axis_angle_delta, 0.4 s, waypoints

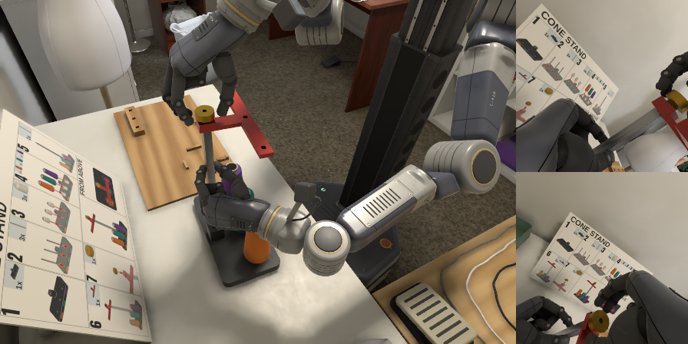R 642 66 354, 0 -1 -100, 94 -35 0, 36, tips 15 21 124, 24 72 126, 6 72 126, -10 41 64, -22 40 58. L 643 69 231, -25 -97 0, -97 25 1, 1, tips 16 -36 124, 16 -58 125, 7 -45 63, -10 -43 56, -22 -42 51. Base. Camera 843 442 663, -44 -53 -72, -79 61 3

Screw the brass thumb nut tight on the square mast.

right position: 0.0 -0.1 0.0; rotation: 0.00 0.01 1.00 48.3; gripper: 3.6; thumb: 0.0 0.0 0.0; index: 0.0 0.0 0.0; middle: 0.0 0.0 0.0; ring: 0.0 0.0 0.1; little: 0.0 0.0 0.1
left position: 0.0 0.0 -0.4; rotation: 0.94 0.24 0.24 0.4; gripper: 0.0; thumb: -0.1 -3.0 -1.3; index: 0.6 3.0 -1.6; middle: 0.0 0.0 0.0; ring: 0.0 0.1 0.0; little: 0.0 0.0 0.0
base: 0.0 0.0 0.0
